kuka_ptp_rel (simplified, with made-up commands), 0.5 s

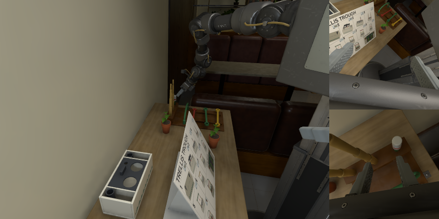R joints -9 87 -107 78 41 -24 -25, 30 -818 161, 27 -51 -82, -88 -47 0, 45. L joints 71 38 -54 126 -65 27 -90, 358 52 517, -36 -76 -54, -93 26 25, 110. Torso joints 918. Camera 768 121 695, -48 -73 -49, -84 54 0

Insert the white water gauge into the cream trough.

R: PTP_REL {A1 2.48, A2 -6.62, A3 -6.58, A4 -15.72, A5 -1.04, A6 4.27, A7 10.59}
L: PTP_REL {A1 -0.10, A2 0.13, A3 0.02, A4 0.12, A5 0.04, A6 -0.01, A7 -0.05}
